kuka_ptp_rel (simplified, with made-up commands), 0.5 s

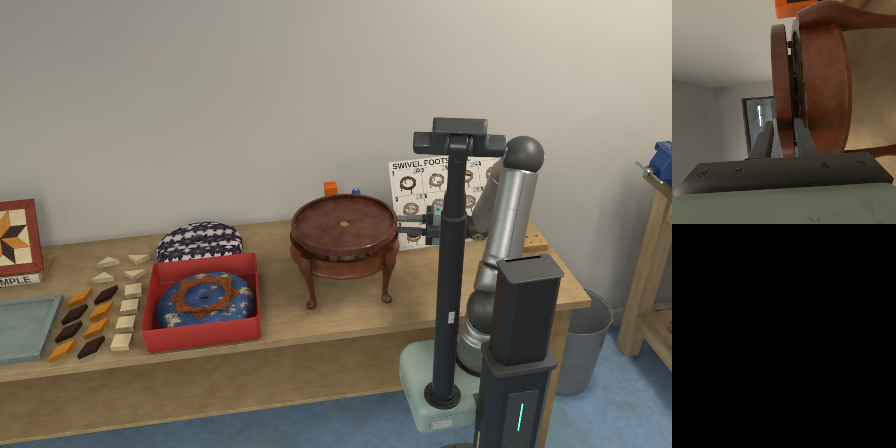R joints 42 23 31 138 89 78 -68, 434 129 223, 30 95 0, 0 0 -100, 28. Torso joints 409. Base. Camera -1092 526 1224, 84 -11 -53, -16 -99 -5

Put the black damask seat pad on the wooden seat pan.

PTP_REL {A1 -0.05, A2 -7.50, A3 -3.74, A4 -8.91, A5 -14.19, A6 -5.32, A7 15.17}
GRIP(59.9)
